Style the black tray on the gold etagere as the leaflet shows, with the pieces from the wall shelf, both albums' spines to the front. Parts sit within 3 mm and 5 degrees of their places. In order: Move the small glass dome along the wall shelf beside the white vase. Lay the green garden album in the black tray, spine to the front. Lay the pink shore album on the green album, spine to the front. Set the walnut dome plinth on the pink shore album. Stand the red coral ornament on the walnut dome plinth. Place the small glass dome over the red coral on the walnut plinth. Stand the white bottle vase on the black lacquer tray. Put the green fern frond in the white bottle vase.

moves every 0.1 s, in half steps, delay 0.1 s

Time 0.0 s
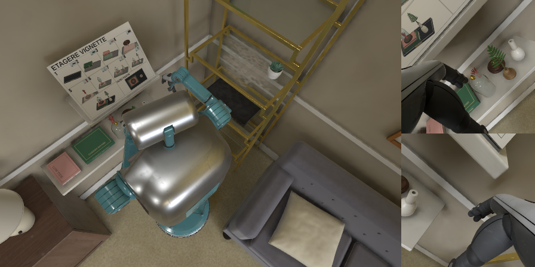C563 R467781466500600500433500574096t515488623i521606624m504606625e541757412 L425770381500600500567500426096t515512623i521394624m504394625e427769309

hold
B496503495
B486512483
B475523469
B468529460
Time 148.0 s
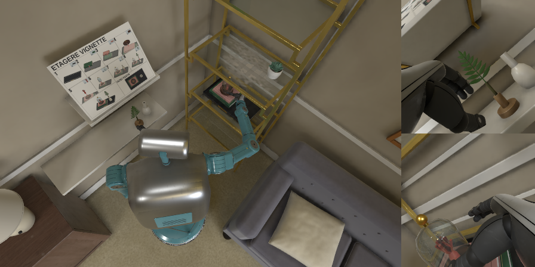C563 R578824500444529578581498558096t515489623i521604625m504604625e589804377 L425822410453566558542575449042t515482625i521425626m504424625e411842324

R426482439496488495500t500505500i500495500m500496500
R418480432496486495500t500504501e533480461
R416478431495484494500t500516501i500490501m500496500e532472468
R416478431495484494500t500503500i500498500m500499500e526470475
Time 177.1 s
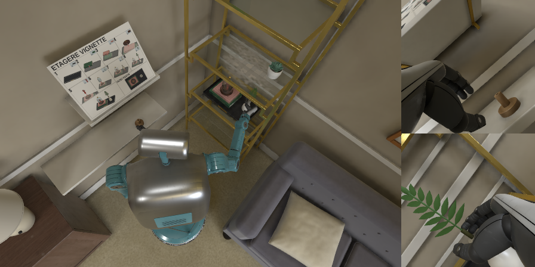C563 R605828482485497599597516516029t515527624i521567625m504574625e566831363 L425822409453566558542575449042t515482625i521425626m504424625e411842324

R502500490t500501500m500494500
R502498481m501492500
R504500474
R505500467
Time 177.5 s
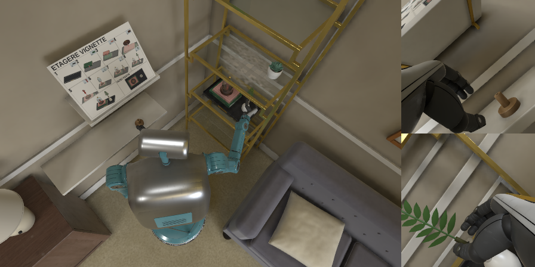C563 R605828479485497599597517516025t515527624i521566625m504568626e566832361 L425822409453566558542575449042t515482625i521425626m504424625e411842324

R508500464
R507500466
R504500474e507502473
R500500487e506500484
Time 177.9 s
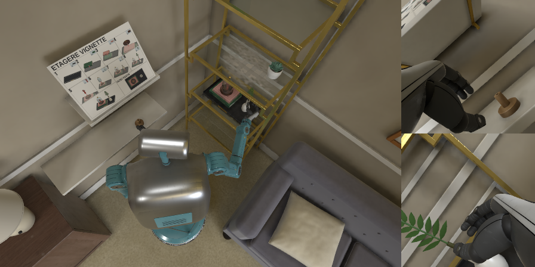C563 R607828472485497599597517516024t515528624i521566625m504567625e568833353 L425822409453566558542575449042t515482625i521425626m504424625e411842324

Re502500495
hold
hold
R506494504
R510484508
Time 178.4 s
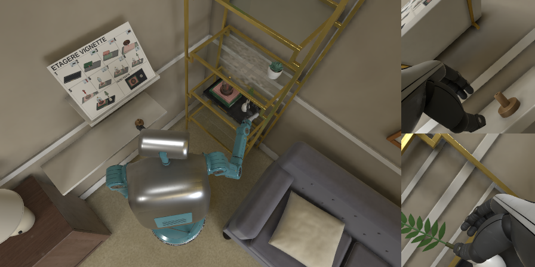C563 R607828471485497599597517516024t515528624i521566625m504567625e569833351 L425822409453566558542575449042t515482625i521425626m504424625e411842324

R510472513
R505466515
R503462516
R503466516e522484514
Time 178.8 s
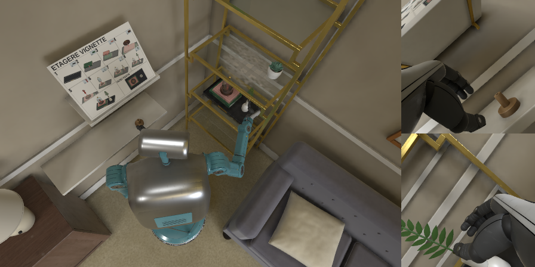C563 R608823473485497599597517516024t515528624i521566625m504567625e572831354 L425822409453566558542575449042t515482625i521425626m504424625e411842324

R504476514e517486512
R506486513e511490510
R507494510e507494510
R508500507e505496506
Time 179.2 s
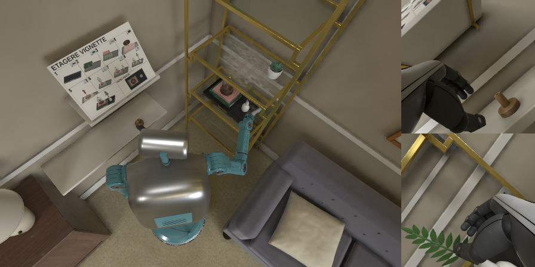C563 R609817476485497599597517516024t515528624i521566625m504567625e576828356 L425822409453566558542575449042t515482625i521425626m504424625e411842324

R506500504e502496504
R503500503e501498502
R503500501e501500502
hold
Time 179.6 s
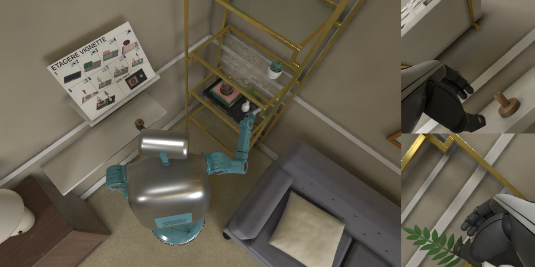C563 R611817477485497599597517516024t515528624i521566625m504567625e576827357 L425821409453566558542575449042t515482625i521425626m504424625e411842324

hold
hold
hold
R501500502
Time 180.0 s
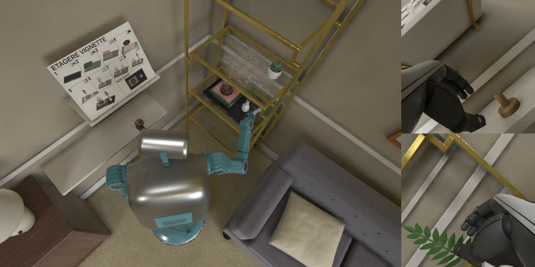C563 R611817477485497599597517516024t515528624i521566625m504567625e577827358 L425822409453566558542575449042t515482625i521425626m504424625e411842324

R503500503
R503500503
hold
R501500502
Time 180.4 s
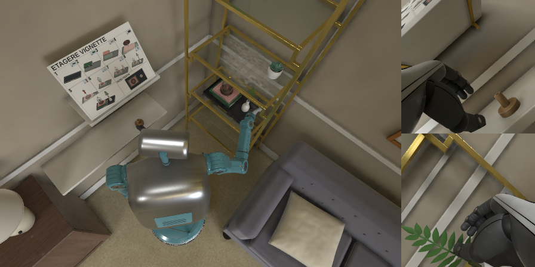C563 R611817478485497599597517516024t515528624i521566625m504567625e577827358 L425822409453566558542575449042t515482625i521425626m504424625e411842324

hold
hold
hold
R499500494500502500500
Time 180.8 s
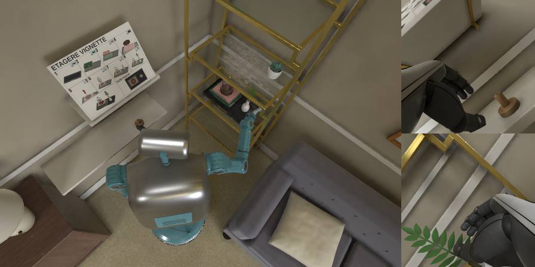C563 R611817478485497599597517516024t515528624i521566625m504567625e577827358 L425822409453566558542575449042t515482625i521425626m504424625e411842324

R499500489500506500500
R500500480500512500500
R500500471500516500500
R493502461500518500500e462526480
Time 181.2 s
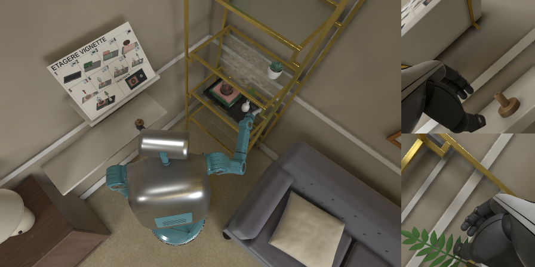C563 R612817475491497600598517510024t515528624i521566625m504567625e574829357 L425822409453566558542575449042t515482625i521425626m504424625e411842324

R484504455502520499500e453530475
R467508447500518500500e439534468
R454508442500516500500e431534464
R448508438500516500500e427532461
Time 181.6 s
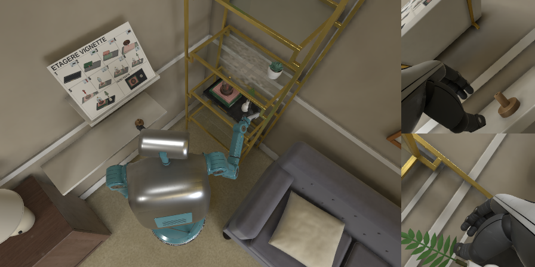C563 R607818464504498600599517497024t515528624i521566625m504567625e564835352 L425822410453566558542575449042t515482625i521425626m504424625e411842324

R449508442502514499500e427526461
R456506452502512499500e437518467
R466504465502508499500e452510476
R483502482500504500500
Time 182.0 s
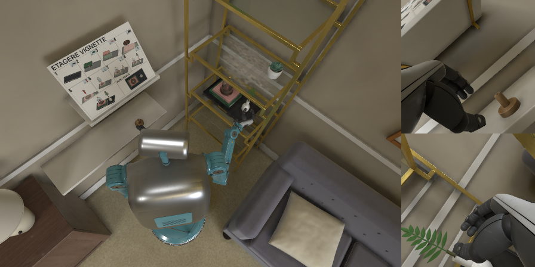C563 R598820453514497599598516487024t515528624i521566625m504567625e550840344 L425822409453566558542575449042t515482625i521425626m504424625e411842324

hold
hold
R498502501
hold
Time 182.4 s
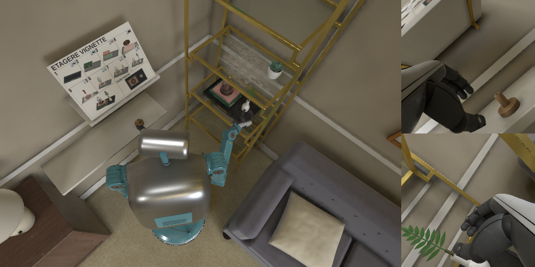C563 R597820451515497599598516486024t515528624i521566625m504567625e547841342 L425822409453566558542575449042t515482625i521425626m504424625e411842324

hold
hold
hold
hold
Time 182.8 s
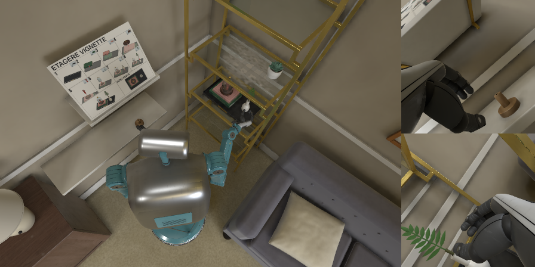C563 R596820451514497599598516486024t515528624i521566625m504567625e547841342 L425822409453566558542575449042t515482625i521425626m504424625e411842324

hold
hold
hold
hold
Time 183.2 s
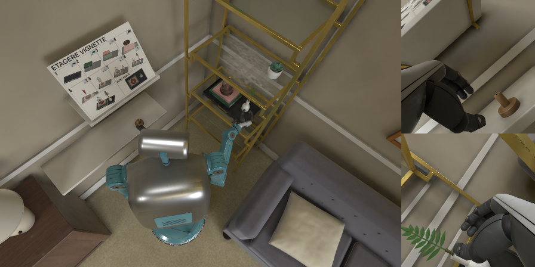C563 R596820451514497599598516486024t515528624i521566625m504567625e547841342 L425822409453566558542575449042t515482625i521425626m504424625e411842324

done
